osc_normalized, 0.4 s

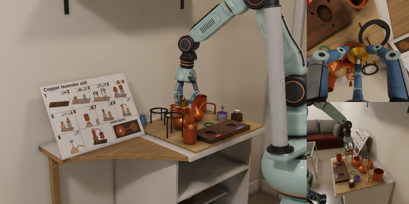R 426 132 168, 7 3 -100, 85 53 8, 40, tips 0 -28 147, 25 14 147, -24 14 146. Base. Camera -761 1359 640, 72 -64 -27, -66 -75 0

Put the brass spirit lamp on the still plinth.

[-0.477, -0.229, -0.201, 0.000, 0.000, 0.000, 0.63, 0.000, 0.000, 0.000, 0.000, 0.000, 0.000, 0.000, 0.000, 0.000, 0.000, 0.000, 0.000]
